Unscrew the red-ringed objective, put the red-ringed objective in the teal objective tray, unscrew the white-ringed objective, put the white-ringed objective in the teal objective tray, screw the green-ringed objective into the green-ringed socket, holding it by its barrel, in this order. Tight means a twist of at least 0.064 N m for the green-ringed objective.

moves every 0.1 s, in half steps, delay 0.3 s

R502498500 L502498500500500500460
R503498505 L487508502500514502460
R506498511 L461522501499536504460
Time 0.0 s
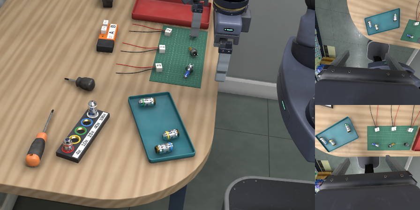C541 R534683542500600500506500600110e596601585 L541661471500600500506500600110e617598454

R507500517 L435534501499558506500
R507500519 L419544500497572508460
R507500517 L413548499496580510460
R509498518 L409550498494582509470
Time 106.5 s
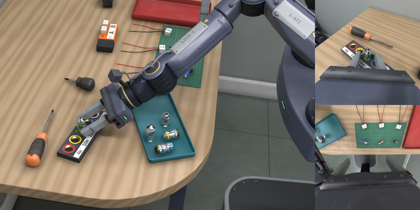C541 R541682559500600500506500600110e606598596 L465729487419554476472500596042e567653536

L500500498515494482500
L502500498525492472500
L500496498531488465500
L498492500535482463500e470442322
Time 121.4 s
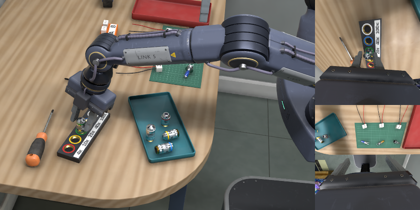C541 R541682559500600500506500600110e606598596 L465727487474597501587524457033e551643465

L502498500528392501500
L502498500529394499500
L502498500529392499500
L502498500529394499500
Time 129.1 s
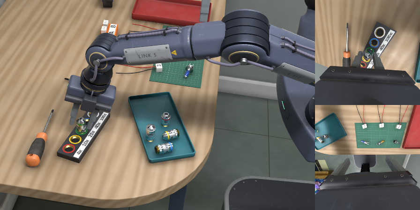C541 R541682559500600500506500600110e606598596 L465727487474597501595525518033e552641469

L504498501529392499500
L502498500529394499500
L502498500529392499500
L502498500528392501500
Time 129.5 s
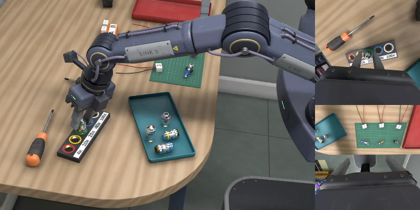C541 R541682559500600500506500600110e606598596 L465726487474597501551513585033e552639474

L502498500528392501500
L502498500529392499500
L502498500529394499500
L502498500531392499500
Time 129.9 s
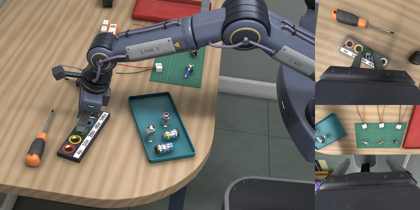C541 R541682559500600500506500600110e606598596 L465726487474597501483495598033e552639477

L504498501528392501500
L502498500528390501500
L502498500529392499500
L502498498531392499500
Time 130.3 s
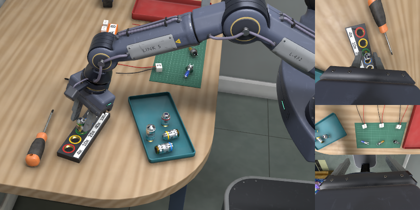C541 R541682559500600500506500600110e606598596 L465726487474597501413477544033e552638484

L502500500528394501500
L502500500529394499500
L502498500529392499500
L502498500529394499500
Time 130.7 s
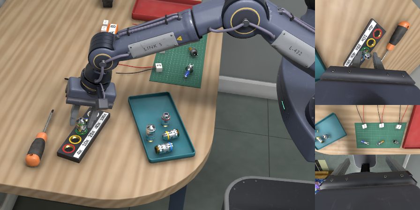C541 R541682559500600500506500600110e606598596 L465726487474597501407476472033e552638487

L504498501526400501494
L502498500516434501500
L502498500506472499500
L502498498502494500494
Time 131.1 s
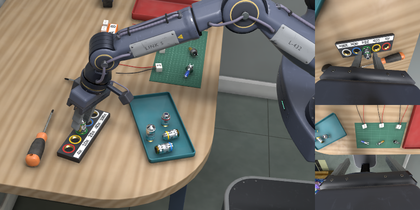C541 R541682559500600500506500600110e606598596 L465727487475597501465492407033e552639493

hold
L502498500500502500494
hold
hold
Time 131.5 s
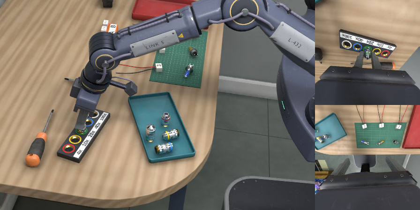C541 R541682559500600500506500600110e606598596 L465726487474597501486497401023e552639494

hold
L502498500488544500500
L502498500475588502500
L502498498469608503500
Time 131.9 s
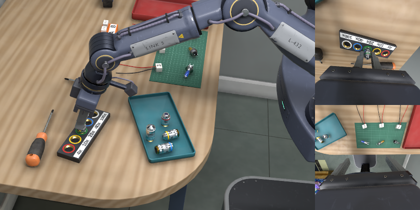C541 R541682559500600500506500600110e606598596 L465726487474597501485497401022e552639494

L502498498469608503500
L502500498469608503504
L502500498469608503500
L500500498469606503500
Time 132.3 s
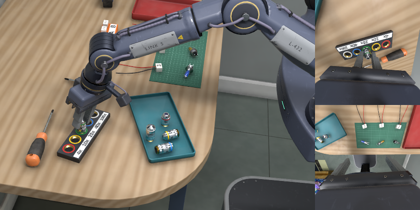C541 R541682559500600500506500600110e606598596 L465726487475597502431483430024e552639491

L500500498471608503500
L500500498471606503500
L500500500471608503500
L500500500471608503500
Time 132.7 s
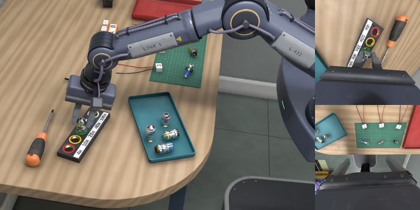C541 R541682559500600500506500600110e606598596 L465726487475597501404475516025e552638485

L500502500473606503500
L500502500473608501500
L500502500473606501500
L500500500471606501500
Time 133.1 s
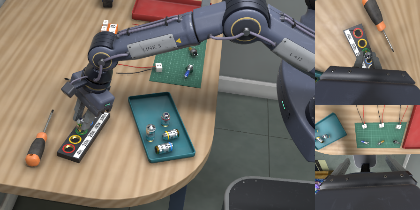C541 R541682559500600500506500600110e605598596 L465726487474597500440484579024e552638481

L500500500471606501504
L500498500471608501500
L500498500471608503500
L500498500469608503500
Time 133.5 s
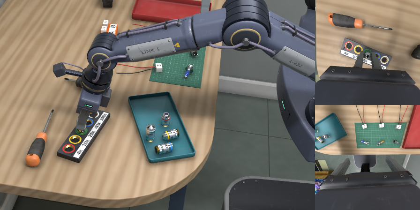C541 R541682559500600500506500600110e605598596 L465727487475597501525505597023e552639475

L502500500469606505504
L502500500469610505500
L500500500469608503500
L500500500469610503500
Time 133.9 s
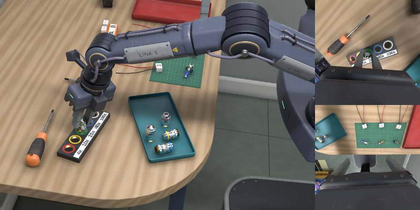C541 R541682559500600500506500600110e606598596 L465726487475597502586521547024e552641470

L500500500471608503500
L500502500473608503500
L500502500473606503500
L500502500473608503500
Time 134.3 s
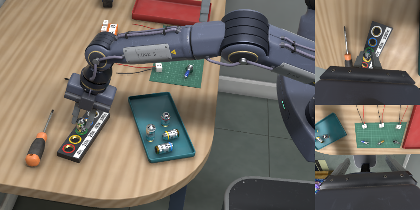C541 R541682559500600500506500600110e606598596 L465726487476597501594524474024e551642468

L500502500473602501510
L500502500484564501509
L502502500494526501500
L502500500500506502500
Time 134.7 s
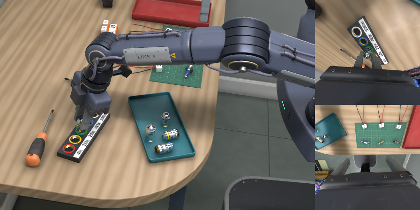C541 R541682559500600500506500600110e605598596 L465726487475597501545512412023e551644465

hold
L502498500
hold
hold
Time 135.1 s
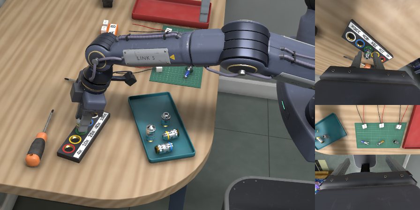C541 R541682559500600500506500600110e605598596 L465727487475597501526508404033e551645463

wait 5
L504498501512456500500
L504498501524410500500
L502498502529394499500e498498512
L502498502529392499500
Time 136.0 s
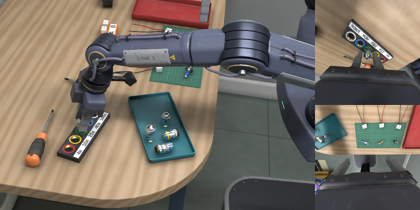C541 R541682559500600500506500600110e606598596 L465727487474597501539511408033e551644464

L502498500529392499500
L502498500529394499500
L502498500529394499500
L502498500529392499500
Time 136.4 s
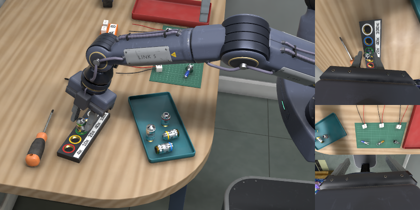C541 R541682559500600500506500600110e606598596 L465726487474597501591525467033e551642466

L502498500529394499500
L502498500529394499500
L502498500529394499500
L502498500527394499500
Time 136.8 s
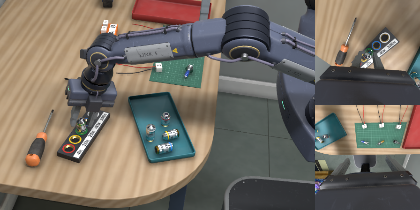C541 R541682559500600500506500600110e606598596 L465727487474597501585522548033e552641470

L502498500529392499500
L502498500529392499500
L504498501529394499500
L504498501529392499500
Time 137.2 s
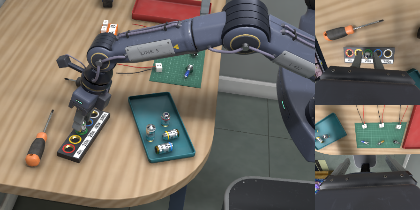C541 R541682559500600500506500600110e606598596 L465726487474597501523505597033e552639475

L502498500528394501500
L502498500528394501500
L502498500529394499500
L502498500529394499500
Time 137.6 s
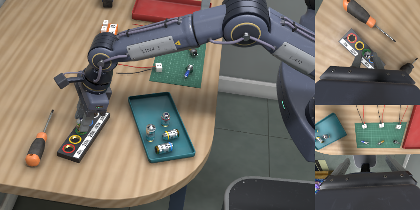C541 R541682559500600500506500600110e606598596 L465726487474597501445484582033e552638480

L502498498529392499500
L502498500529392499500
L502498500529392499500
L502498500528392501500
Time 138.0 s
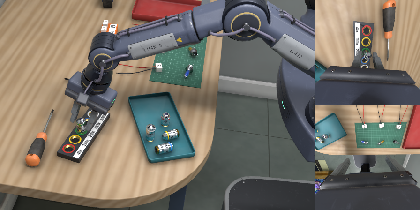C541 R541682559500600500506500600110e606598596 L465726487474597501404474514033e552638485

L502498498528392501500
L502498500529392499500
L502498500529392499500
L502500500526400501494
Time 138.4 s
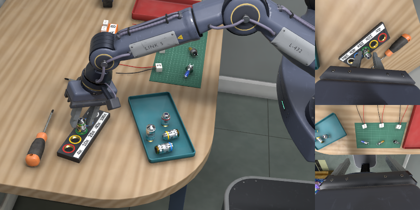C541 R541682559500600500506500600110e606598596 L465726487474597501425480437033e553638490

L504500501518436501500
L502498500506474499500
hold
L502498500500500500500
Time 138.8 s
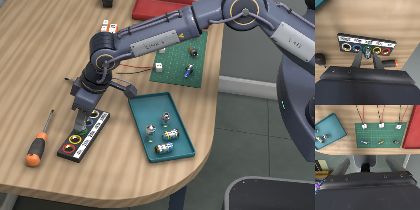C541 R541682559500600500506500600110e606598596 L465727487474597501480495402033e553639494

hold
L502498500500500500494
L502498500
L502498500500500500494
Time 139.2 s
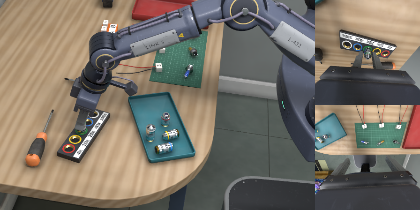C541 R541682559500600500506500600110e606598596 L465726487475597501485497401027e553639494

hold
hold
L502498500487546502500
L502498500475590502500
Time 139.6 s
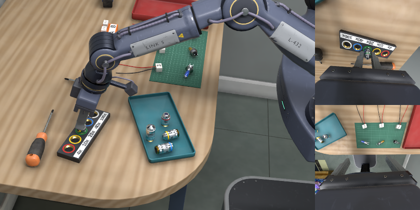C541 R541682559500600500506500600110e606598596 L465726487475597501485497401023e552640494

L502498500471604501500
L502498500469608501500
L502500500471606503500
L502500500471608503504
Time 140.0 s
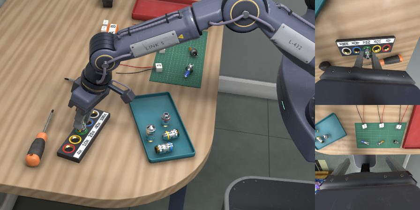C541 R541682559500600500506500600110e606598596 L465726487475597501437485423024e552639491

L502500500471606503500
L502500500471608503500
L502500500471610503500
L502500500471606503500
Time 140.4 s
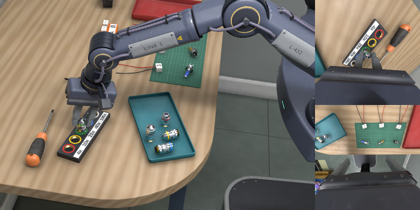C541 R541682559500600500506500600110e606598596 L465726487475597501403475495024e552638486

L502500500471608501500
L502502500471608501500
L502502500471608501500
L502502500471608501500
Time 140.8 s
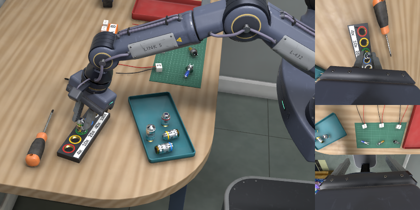C541 R541682559500600500506500600110e606598596 L465726487474597500432482571024e552638481

L502500500474608499504
L502500500472608499500
L500498500471606501500
L500498500471608503500
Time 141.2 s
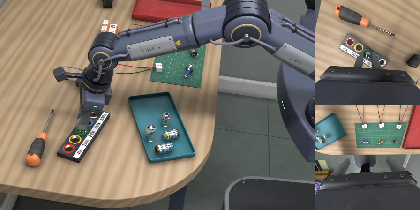C541 R541682559500600500506500600110e606598596 L465726487474597501506500600023e552638476

L502498502469606503500
L502498502469608503500
L502500502471606503500
L502500502471606503504
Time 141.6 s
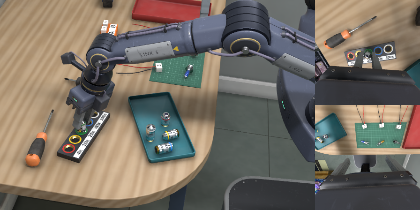C541 R541682559500600500506500600110e606598596 L465726487475597502575518563024e552640471

L502500500471608505500
L502500502471610503500
L502502502471608503500
L502502502471608501500
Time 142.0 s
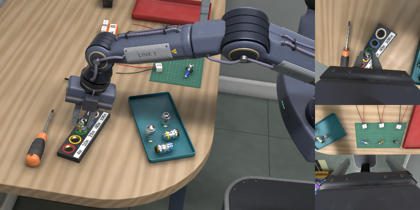C541 R541682559500600500506500600110e606598596 L465726487475597501596525486024e551642468

L502502500473608501500e498518477
L502502500475600502510
L502502500484566501509
L502498502492528501500
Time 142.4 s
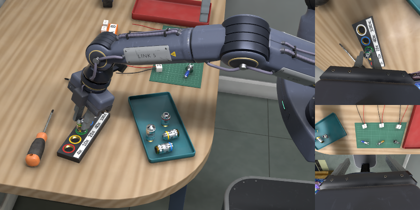C541 R541682559500600500506500600110e606598596 L465726487475597500562516423024e551643466

hold
hold
hold
hold
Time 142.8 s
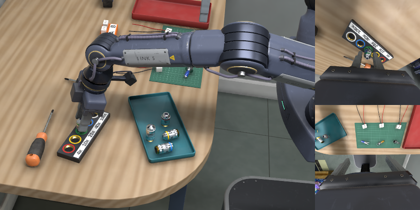C541 R541682559500600500506500600110e606598596 L465727487475597500526507404032e551645463

hold
L502498500512458500500
L502498500522416500500
L502496500527400499500
L502496500526400501500
L502498500528396501500
